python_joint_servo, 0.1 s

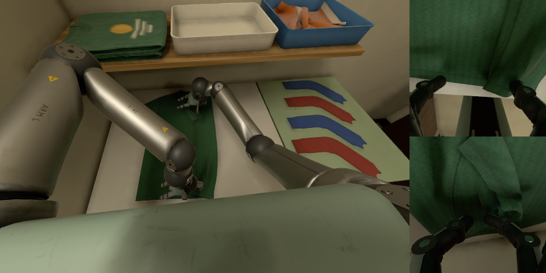R joints 39 0 -26 70 -45 -75 -18, 706 -21 807, 45 9 -89, 0 99 11, 11, tips 0 -14 145, 23 103 129, 0 15 146, -23 98 133. L joints 94 4 -119 137 -67 -18 -52, 246 51 803, 1 1 -100, 0 -100 -1, 82, tips 0 51 145, 23 -101 131, 0 -49 146, -23 -101 131. Torso joints 702. Base. Head -6 59. Camera 123 -7 1413, 51 -6 -86, -11 -99 0
right.servo_j([0.688, 0.007, -0.450, 1.230, -0.785, -1.308, -0.309])
right.gripper.move(0.011)
right.move_thumb(0.000, -0.014, 0.145)
right.move_index(0.023, 0.103, 0.129)
right.move_middle(0.000, 0.015, 0.146)
right.move_ring(-0.023, 0.098, 0.133)
left.servo_j([1.647, 0.073, -2.082, 2.391, -1.169, -0.314, -0.905])
left.gripper.move(0.082)
left.move_thumb(0.000, 0.051, 0.145)
left.move_index(0.023, -0.101, 0.131)
left.move_middle(0.000, -0.049, 0.146)
left.move_ring(-0.023, -0.101, 0.131)
torso.move(0.702)
base.move(0.000, 0.000, 0.000)
head.move(-0.110, 1.026)

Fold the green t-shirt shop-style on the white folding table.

right.servo_j([0.680, 0.015, -0.437, 1.206, -0.787, -1.278, -0.319])
right.gripper.move(0.006)
right.move_thumb(0.000, -0.012, 0.145)
right.move_middle(0.000, 0.012, 0.146)
right.move_ring(-0.023, 0.103, 0.129)
left.move_thumb(0.000, 0.050, 0.145)
left.move_index(0.023, -0.104, 0.128)
left.move_ring(-0.023, -0.103, 0.129)
